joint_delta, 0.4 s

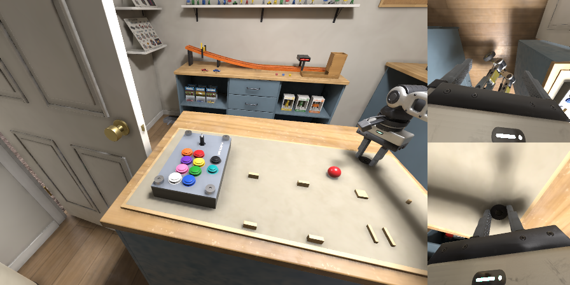R joints 75 79 -81 54 91 -84 -119, 374 -652 26, 0 0 -100, 100 7 0, 35. L joints 113 95 -83 133 -70 113 -92, 250 359 194, 0 0 -100, 71 -70 0, 110. Torso joints 388. Base. Camera 122 -30 417, 76 -27 -59, -34 -94 0

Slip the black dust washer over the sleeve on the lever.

R586505556568438370562496 L500500500500500500500500 B500500500
